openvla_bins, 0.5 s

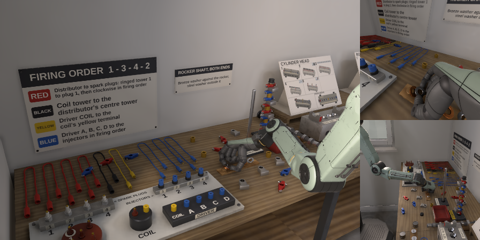R 200 202 1249, -39 91 11, -59 -34 73, 13, tips 23 33 129, 24 78 130, 8 53 89, -13 48 80. Base. Camera 1501, 2 -91 -41

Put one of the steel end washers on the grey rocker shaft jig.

133 90 116 130 131 130 22 128 128 128 128 125 128 128 128 122 128 128 123 128 128 128
